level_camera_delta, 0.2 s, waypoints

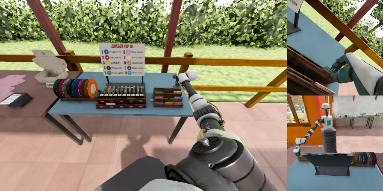R 316 551 684, 0 100 8, 1 -8 100, 0, tips 15 41 124, 24 54 125, 6 53 125, -10 40 63, -21 39 57. Base. Head -32 43. Camera 680, 1 70 71, 100 -1 0

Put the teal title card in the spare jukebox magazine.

R493469496t501510497i499494498m500494498r500500498l501500498 B500500500
